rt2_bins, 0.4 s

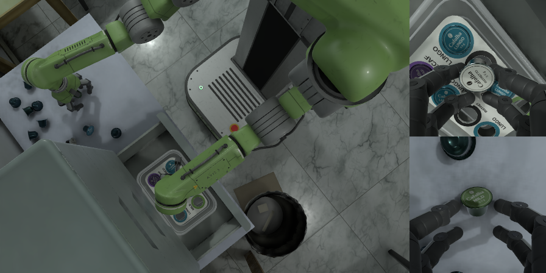R 547 -270 14, -4 10 -99, -93 -36 0, 38, tips 19 -27 146, 18 27 147, -18 27 147, -18 -27 147. L 467 167 65, -5 -6 -100, -69 72 -1, 22, tips 19 18 146, 18 -20 146, -18 -10 142, -18 14 144. Base. Camera 371 178 1230, -5 -6 -100, -78 63 0

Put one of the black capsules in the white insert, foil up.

0 128 128 123 128 128 128 224 128 137 128 128 120 128 128 120 128 128 136 128 128 128 125 128 128 128 199 128 132 129 128 123 129 128 125 129 128 130 128 128 128 128
